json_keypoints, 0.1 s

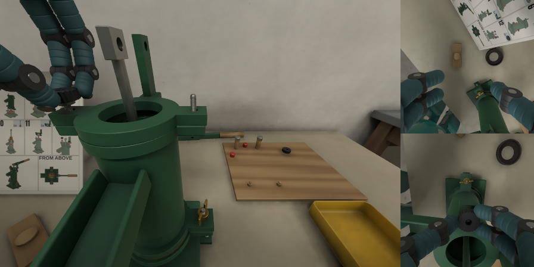R 336 132 281, 2 -1 -100, 100 10 2, 15, tips 0 -17 145, 12 15 146, -12 15 146. L 395 334 373, 0 0 -100, 82 -57 0, 52, tips 0 35 145, 12 -33 146, -12 -35 146. Base. Head 0 30. Camera 199 0 310, 87 0 -50, 0 -100 0
{"right": {"points": [332.7, 133.7, 400.6, 318.1, 130.3, 280.2, 353.2, 133.7, 281.0], "thumb": [0.0, -17.0, 144.5], "index": [11.5, 15.3, 146.1], "middle": [-11.5, 15.3, 145.7]}, "left": {"points": [395.4, 333.5, 493.4, 425.0, 313.1, 373.3, 365.6, 354.2, 373.5], "thumb": [0.0, 35.2, 145.2], "index": [11.5, -33.5, 146.5], "middle": [-11.5, -34.6, 146.1]}, "base": [0.0, 0.0, 0.000], "head": [-0.002, 0.525]}

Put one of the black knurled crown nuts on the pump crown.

{"right": {"points": [332.7, 132.7, 398.7, 325.4, 130.0, 278.5, 345.9, 132.0, 279.0], "thumb": [0.0, -6.3, 140.7], "index": [11.5, 6.2, 143.1], "middle": [-11.5, 8.8, 143.7]}, "left": {"points": [395.4, 333.5, 493.4, 424.9, 313.1, 373.4, 365.7, 354.1, 373.5], "thumb": [0.0, 35.0, 145.2], "index": [11.5, -34.1, 146.3], "middle": [-11.5, -34.2, 146.1]}}
